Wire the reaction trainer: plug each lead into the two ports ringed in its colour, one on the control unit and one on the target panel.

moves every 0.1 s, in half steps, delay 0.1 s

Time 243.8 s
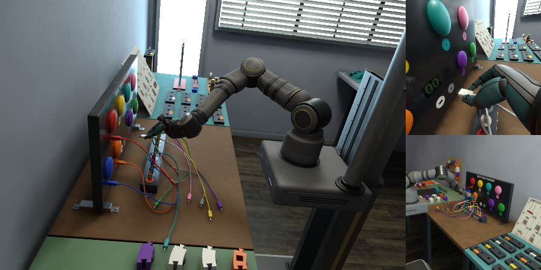C529 R465650507424565499499500600004t514527604i513551605m506538553e554583526

R437582500
R443562499e468560465
R451540499e479546474
R467520500
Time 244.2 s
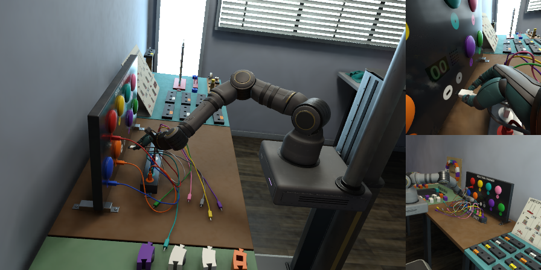C529 R455661506424564499499500600004t515527604i513551605m506538553e548593520

Rt500508498i501493498
Rt499505499i500496499m500500501
hold
Rm500500502
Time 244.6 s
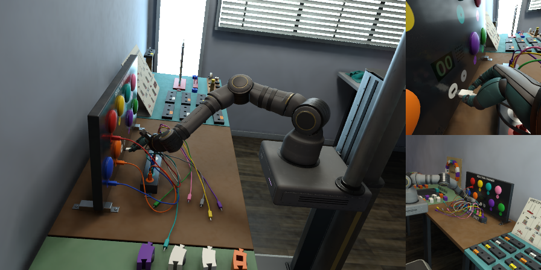C529 R453662506423564499499500600005t514527604i513551605m506538553e547595519

hold
R500500502500500502500
R500500502500500508500
R500500502499498516500
R498500502498498522500
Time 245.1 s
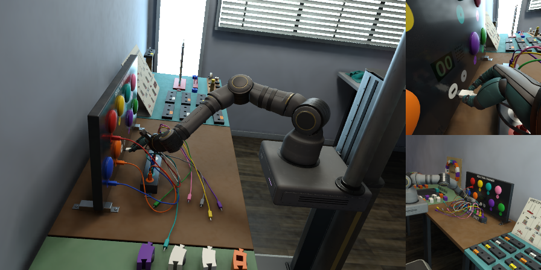C529 R453662507422563499499500600005t514527604i513552605m506537555e547595519

R498500502498496522500
R496500501499498516500
R496500501
R494498499
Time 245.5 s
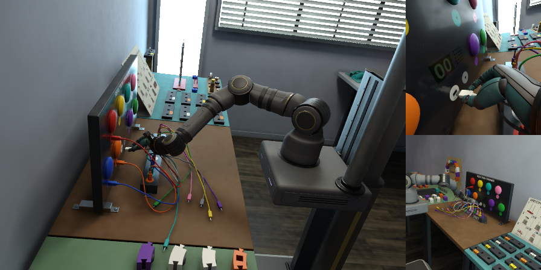C529 R453661507416554498498501600005t514527604i513552605m506537555e548596520

R492498499
R492500499
R492500499
hold
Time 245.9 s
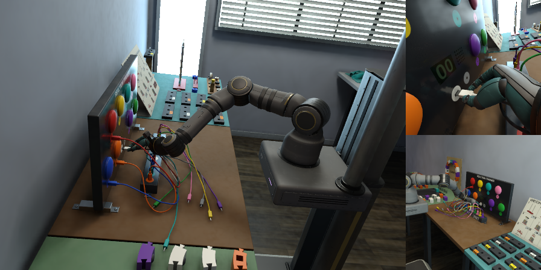C529 R451661506416554498498501600005t514527604i513552605m506538555e547597519

Rm500500501
Rt501507498i501494498
Rt501508498i501492498m500500499
Rt501509497i501491497
Rt502510497i502490497m500500498
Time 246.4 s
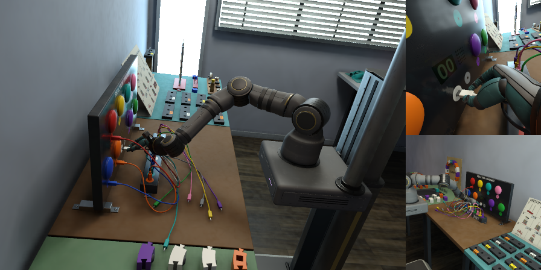C529 R451661506416554498498501600005t513527604i513551605m506537554e547597519

R498500502500498500500t502514495i502487495
R496500499500494500500t503522491i504479491
R494500499500488500500t503526488i505475488
R493500497500486500500
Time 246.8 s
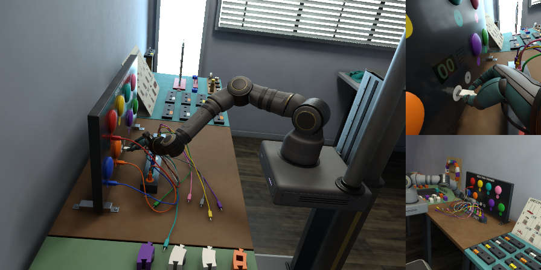C529 R451661506416554496495501600003t514529604i513551605m506537553e547596519

R491502494500486500500
R489500494
R489502492
hold
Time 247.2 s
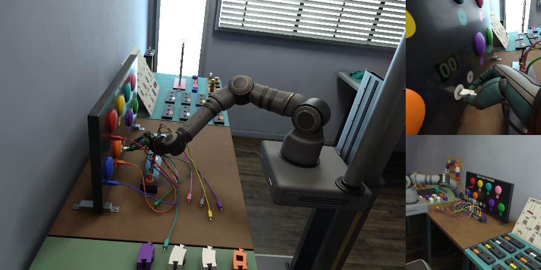C529 R450661506416554491490501600003t514529604i513551605m506537553e548596520

hold
R491502494
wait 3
R485502493t503529485i506470483
R481502492t504530484i507469482
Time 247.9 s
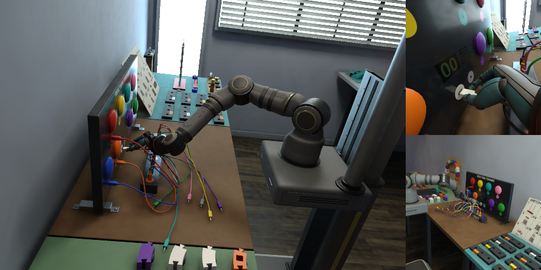C529 R450661506416554491490501600003t514529604i513551605m506537553e548596520

R479502492i507468482
Rt504530484i507469482
hold
hold
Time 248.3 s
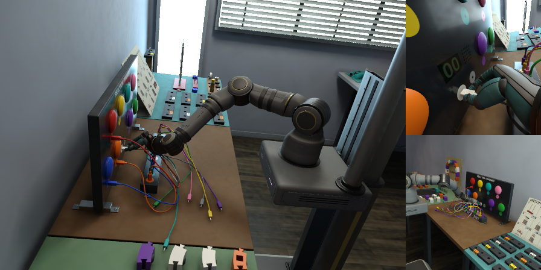C529 R449661506416554492490500600002t513530603i513552605m506537553e547597519

hold
R495502493t502516494i503482493
R501500494t500499500i500499500
R507498495i500501500
R517494497i500499500
R536480501500496500500t500499500i500498499e521476530
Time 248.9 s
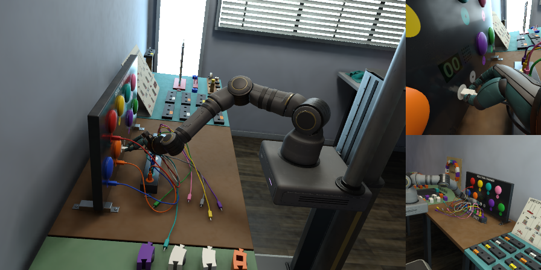C529 R449661505416554491490501599005t513529603i512556606m506537553e548596520

R558460505500494500500t500498500i500498499e534456545
R576434506500480500500i501497499e559426564
R588416507502466498500t500497500m500500501e580404570
R599416494505456497500m500499504e595396567
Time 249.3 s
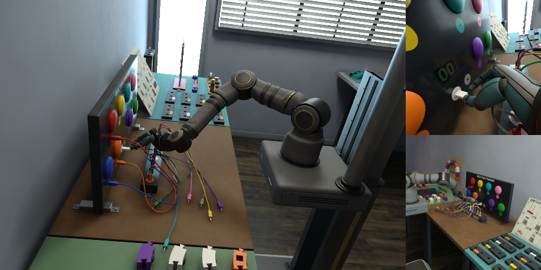C529 R458655506417553486484501599006t513527603i513554605m506537553e555587528

R606426477505450495500t500498501m500500505
R608440457505448495500i500500501
R604452446505446495500t500499501m500500502
R596468443505446495500m499500502
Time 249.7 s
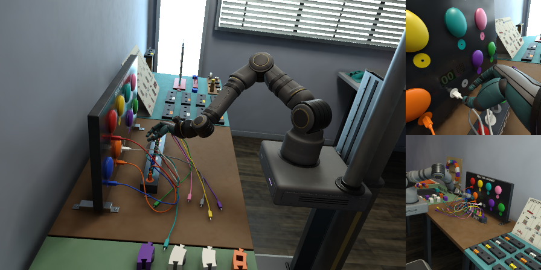C529 R474643502424556467460499592008t513525604i513554605m506537558e570572535

R586480445505446495500e577456521
R577500449503446494500m500500502
R570516454503446494500m500500502
R569536460503446494500
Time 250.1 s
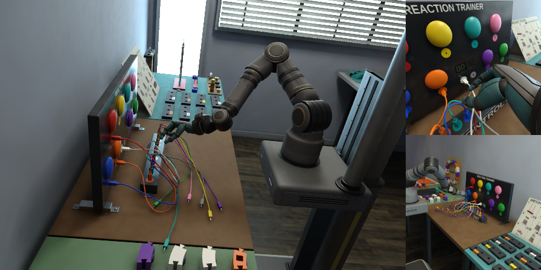C529 R487641493437558449436498577008t513525604i513554606m505537560e581567539

R570552464505446495500i500501500m500500502
R575566469505446495500
R581576469503446496500
R586586467503448496500m500500501
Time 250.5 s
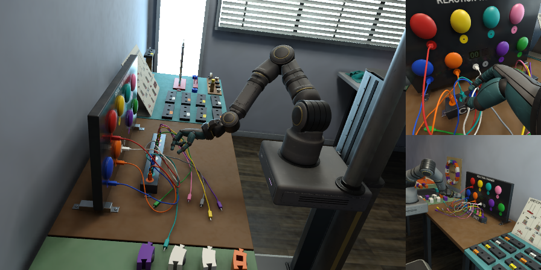C529 R499649486455561435417498555008t513525604i513554606m505537562e588573545

R591590460503450496500
R598586453505456497500
R603578448503464496500
R591564450503472496500
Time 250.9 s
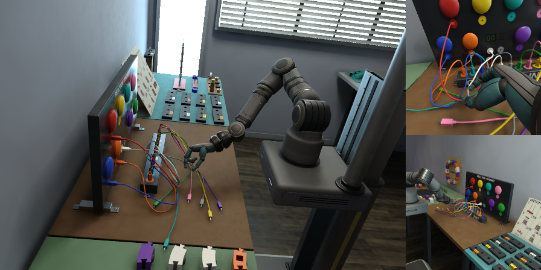C529 R514662480474563427405499532008t513525604i513555606m505537562e595587551

R571552458501478496500
R542534473
R521518486500492498500
hold
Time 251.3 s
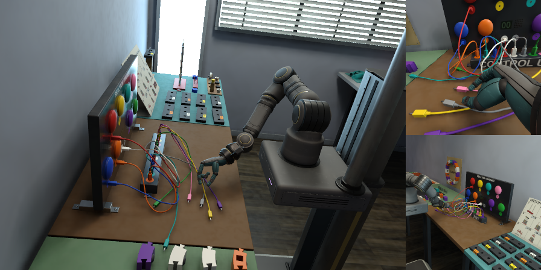C529 R525670474484564425402500521008t513525604i513555606m505537562e597593552

hold
hold
hold
R495502485
R490506466
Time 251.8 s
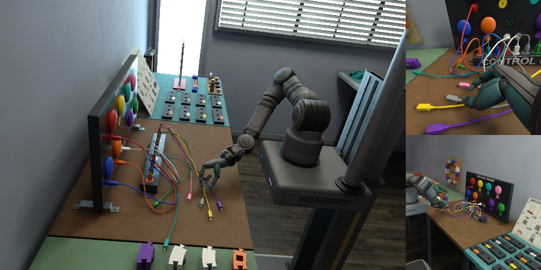C529 R526671473484564425402500520008t513525604i513555606m505537562e596593552

R487512451500498500500
R486520444
R488528455
R491534470
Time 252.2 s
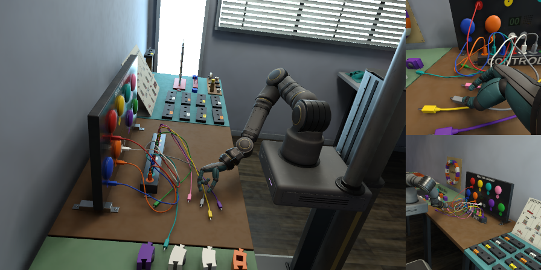C529 R524673466485564425402500520008t513525604i513555606m505537562e586595550

R495536485
R497536493e494538499
R498526498e500528500
Re502518500
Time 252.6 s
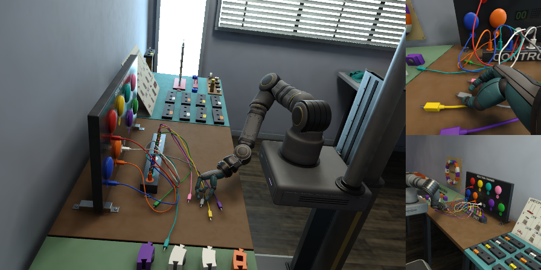C529 R523678464485564425402500520008t513525604i513555606m505537562e584601549

R500506500
Rt499503500i500496500
Rt499505500i500493500
hold
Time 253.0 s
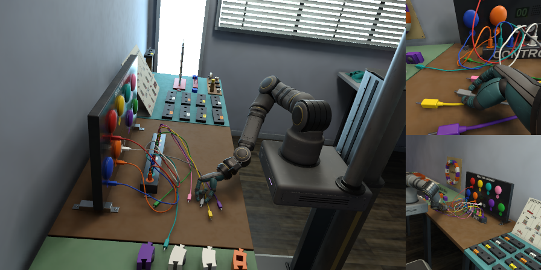C529 R523679464485564425402500520007t514526605i513553606m505537562e584602549

Rt498505500i500493500
Rt498502499
Rt498507498i501491497m500500499
Rt499513496i502486495m500500497
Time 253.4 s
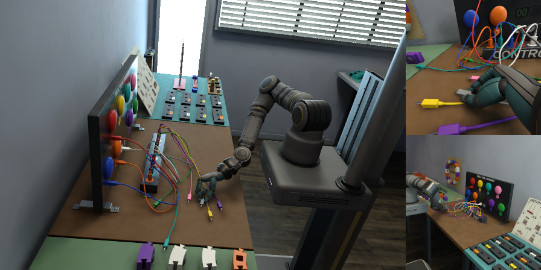C529 R523679464485564425402500520003t515527605i513548607m505537562e584602549

Rt500517495i503484494
Rm500500497
Rm500500497
hold
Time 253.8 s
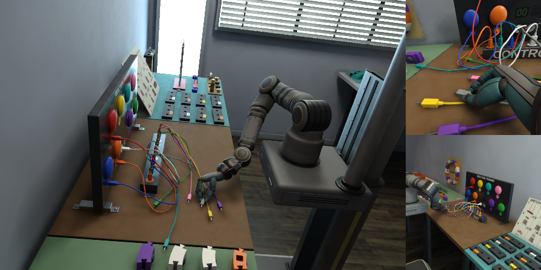C529 R524679464485564425402500520002t515528605i514547606m505537559e584602549

Rm500500497
hold
hold
R485482505m500500498
R469462512
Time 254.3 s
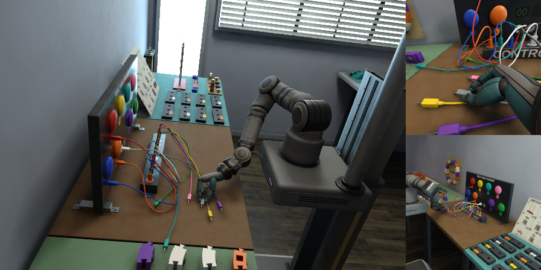C529 R523679464485564425402500520001t515528605i515547606m505537555e584602549

R445440522500504500500t499514496i501486495m500500498
R429428531500510500500t499510497i500490496m500501498
R419414542500520500500t499508498i500491497m500501500
R420402548500528500500
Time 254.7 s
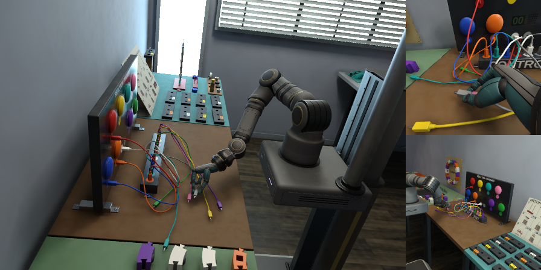C529 R514669468482564426403500524002t513528605i513548606m505538553e582591548

R421392552500534500500m500500502
R426388555500538500500
R430384558500542502500
R436384559500544502500
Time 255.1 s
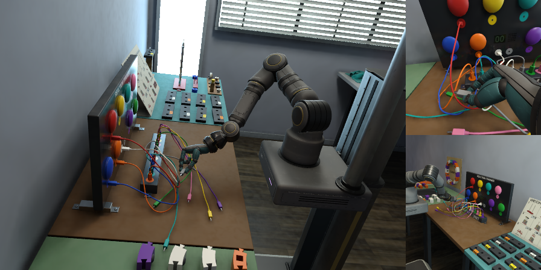C529 R501652477469564430409501542002t513528605i513548606m505538555e582573543

R443390565500548502500
R451400568500550500500
R457420575500552500500
R462442580500552500500e512440447
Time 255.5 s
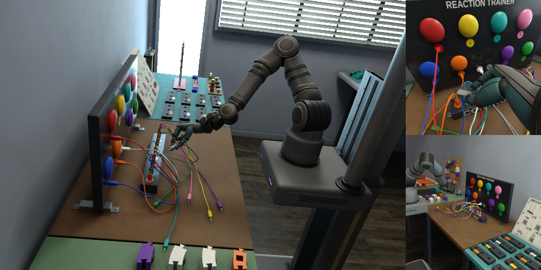C529 R493636487452564441423500564002t513528605i513548606m505538555e585557533

R463468587500552500500
R462488593500552500500
R455506597502552500500
R447516598502552500500t501510497i502490497
